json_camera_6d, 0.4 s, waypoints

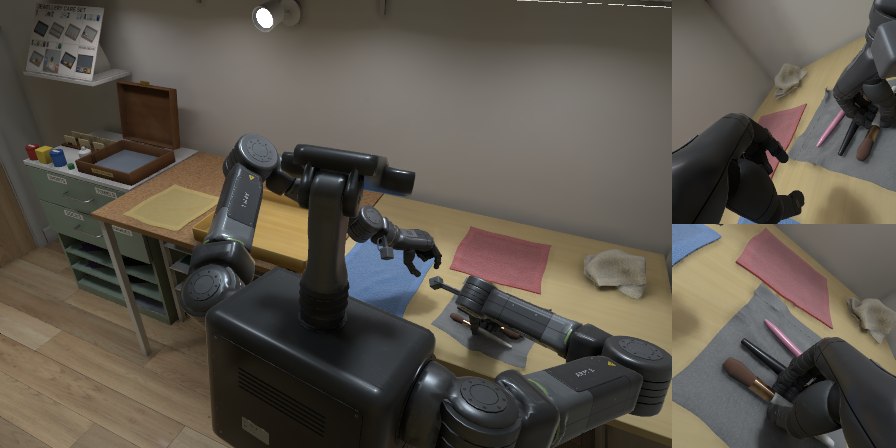R 352 254 1149, 5 81 58, 60 -49 64, 10, tips 16 33 125, 21 58 126, 4 57 126, -12 55 122, -27 53 109. L 233 115 1191, 34 76 56, -92 39 4, 21, tips 15 -21 124, 15 -72 126, 6 -44 75, -10 -40 66, -21 -39 60. Base. Camera 1602, -1 -84 -54
{"right": {"position": [0.352, 0.254, 1.149], "rotation": [-0.801, -0.317, 0.508, 0.597, -0.489, 0.636], "gripper": 0.010, "thumb": [0.016, 0.033, 0.125], "index": [0.021, 0.058, 0.126], "middle": [0.004, 0.057, 0.126], "ring": [-0.012, 0.055, 0.122], "little": [-0.027, 0.053, 0.109]}, "left": {"position": [0.233, 0.115, 1.191], "rotation": [0.191, 0.526, -0.829, -0.920, 0.391, 0.036], "gripper": 0.021, "thumb": [0.015, -0.021, 0.124], "index": [0.015, -0.072, 0.126], "middle": [0.006, -0.044, 0.075], "ring": [-0.010, -0.040, 0.066], "little": [-0.021, -0.039, 0.060]}, "base": [0.000, 0.000, 0.000]}

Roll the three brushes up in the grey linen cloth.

{"right": {"position": [0.352, 0.254, 1.149], "rotation": [-0.801, -0.317, 0.508, 0.597, -0.489, 0.636], "gripper": 0.024, "thumb": [0.015, 0.028, 0.124], "index": [0.021, 0.067, 0.126], "middle": [0.004, 0.067, 0.125], "ring": [-0.012, 0.065, 0.122], "little": [-0.027, 0.065, 0.109]}, "left": {"position": [0.233, 0.115, 1.191], "rotation": [0.191, 0.526, -0.829, -0.920, 0.391, 0.036], "gripper": 0.021, "thumb": [0.015, -0.022, 0.124], "index": [0.015, -0.071, 0.126], "middle": [0.006, -0.043, 0.074], "ring": [-0.010, -0.040, 0.066], "little": [-0.022, -0.039, 0.060]}, "base": [0.000, 0.000, 0.000]}
